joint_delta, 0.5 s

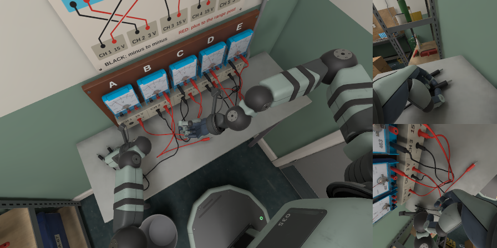R joints 77 50 89 127 34 31 94, 482 -37 174, 65 76 -4, 1 -7 -100, 11, tips 14 23 91, 14 56 91, 5 36 62, -8 34 55. L joints 51 15 117 60 31 89 0, 630 195 1, 59 4 -81, 7 -100 0, 2, tips 14 -27 90, 16 -46 92, 6 -36 55, -8 -34 50. Torso joints 760. Base. Camera 290 88 762, 29 -24 -93, -66 -75 -1

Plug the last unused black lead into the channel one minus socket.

R500500500500500500500501t499500500i500501500m500500500r500500501 L456658479794477438602498t502489495i502510493m500499497r500498497
